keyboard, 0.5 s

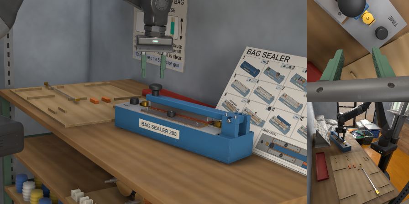R 10 291 1565, -1 100 1, -99 -1 -10, 46. Base. Camera 461, 1 24 97, 100 -4 0

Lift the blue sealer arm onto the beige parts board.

> d63 r19 s100 q24
